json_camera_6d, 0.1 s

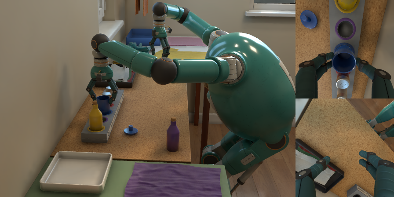R 59 -235 1958, 0 93 37, 65 29 -71, 71, tips 0 -45 146, 12 43 147, -12 43 147. L -184 3 1515, -1 93 38, -100 -4 7, 47, tips 0 32 145, 12 -33 146, -12 -32 146. Base. Camera 663, 0 -93 -37
{"right": {"position": [0.059, -0.235, 1.958], "rotation": [0.761, -0.241, 0.602, 0.648, 0.286, -0.705], "gripper": 0.071, "thumb": [0.000, -0.045, 0.146], "index": [0.012, 0.043, 0.147], "middle": [-0.012, 0.043, 0.147]}, "left": {"position": [-0.184, 0.003, 1.515], "rotation": [-0.077, 0.375, -0.924, -0.997, -0.037, 0.068], "gripper": 0.047, "thumb": [0.000, 0.032, 0.145], "index": [0.012, -0.033, 0.146], "middle": [-0.012, -0.032, 0.146]}, "base": [0.000, 0.000, 0.000]}

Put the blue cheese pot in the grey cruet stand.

{"right": {"position": [0.059, -0.236, 1.957], "rotation": [0.761, -0.241, 0.602, 0.649, 0.287, -0.705], "gripper": 0.071, "thumb": [0.000, -0.045, 0.146], "index": [0.012, 0.043, 0.147], "middle": [-0.012, 0.044, 0.147]}, "left": {"position": [-0.184, 0.006, 1.517], "rotation": [-0.077, 0.375, -0.924, -0.997, -0.038, 0.067], "gripper": 0.033, "thumb": [0.000, 0.012, 0.139], "index": [0.012, -0.016, 0.143], "middle": [-0.012, -0.016, 0.143]}, "base": [0.000, 0.000, 0.000]}
